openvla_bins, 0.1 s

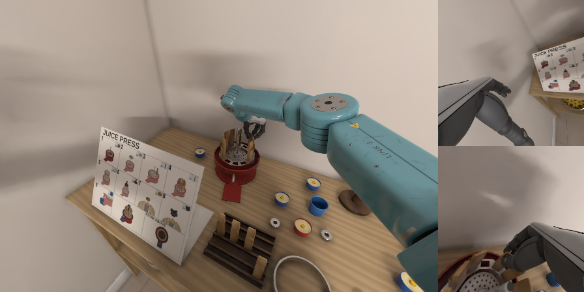R 132 -44 725, -5 67 74, 95 -19 24, 6, tips 15 36 125, 21 57 126, 4 58 125. L -493 45 206, 0 79 61, 34 57 -75, 96, tips 15 12 123, 21 -106 124, 4 -106 125. Base. Head -20 37. Camera 1428, 0 -80 -60

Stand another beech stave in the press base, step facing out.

128 128 128 128 128 128 25 128 127 128 128 130 128 128 130 128 128 128 128 128 128 128 255 128 128 128 128 128 128 128 128 128 128 128 128 128 128
